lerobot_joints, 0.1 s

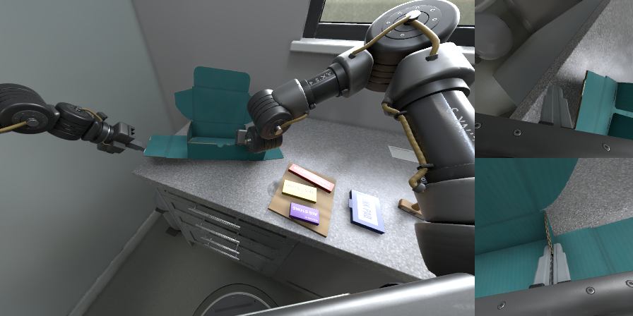R joints 117 14 -121 118 -63 -38 19, 614 -114 49, 78 6 -62, -4 -99 -16, 2. L joints 117 48 -124 100 -36 14 -27, 624 269 41, 38 -47 -80, -1 -87 50, 0. Torso joints 634. Base. Head -8 44. Camera 131 -12 424, 71 -10 -70, -14 -99 0
{"right_j1.pos": 117.4, "right_j2.pos": 14.0, "right_j3.pos": -121.0, "right_j4.pos": 117.6, "right_j5.pos": -62.7, "right_j6.pos": -38.5, "right_j7.pos": 18.5, "right_grip.pos": 2, "left_j1.pos": 117.5, "left_j2.pos": 48.4, "left_j3.pos": -124.1, "left_j4.pos": 99.8, "left_j5.pos": -36.1, "left_j6.pos": 14.1, "left_j7.pos": -26.5, "left_grip.pos": 0, "t1.pos": 634.5, "forward.pos": 0.0, "left.pos": 0.0, "turn_left.pos": 0.0, "pan.pos": -8.1, "tilt.pos": 44.1}

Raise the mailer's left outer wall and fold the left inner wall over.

{"right_j1.pos": 117.3, "right_j2.pos": 14.1, "right_j3.pos": -121.0, "right_j4.pos": 117.8, "right_j5.pos": -62.5, "right_j6.pos": -38.8, "right_j7.pos": 18.4, "right_grip.pos": 0, "left_j1.pos": 116.7, "left_j2.pos": 47.2, "left_j3.pos": -123.3, "left_j4.pos": 100.8, "left_j5.pos": -35.9, "left_j6.pos": 12.3, "left_j7.pos": -24.8, "left_grip.pos": 0, "t1.pos": 634.5, "forward.pos": -0.1, "left.pos": 0.0, "turn_left.pos": 0.0, "pan.pos": -8.1, "tilt.pos": 44.1}
